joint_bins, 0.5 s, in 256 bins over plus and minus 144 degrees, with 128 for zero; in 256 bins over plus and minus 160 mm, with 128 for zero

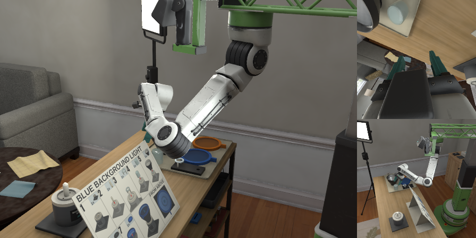R joints -79 48 91 117 -35 -89 95, 767 74 999, 41 7 -91, -76 58 -30, 66. Torso joints 594. Base. Camera -285 984 1608, 64 -68 -36, -72 -69 1

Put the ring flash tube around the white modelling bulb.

139 120 136 128 143 118 117 180 128 128 128 128
